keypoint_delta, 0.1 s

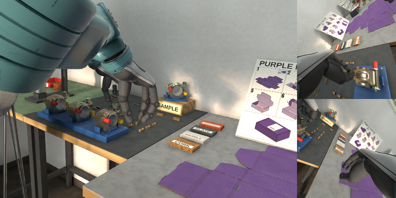R -18 188 548, 0 100 1, 82 -1 58, 16, tips 15 31 124, 21 62 125, 4 63 125. L -100 234 810, -1 100 1, -99 -1 -11, 4, tips 16 -33 124, 16 -59 125, 7 -44 63. Base. Camera 335, 1 25 97, 100 -6 0

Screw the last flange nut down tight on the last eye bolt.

R500500500497500497504500503t500500500i500500500m500500500 L499501501506500507495500489t501485495i503514495m500500500
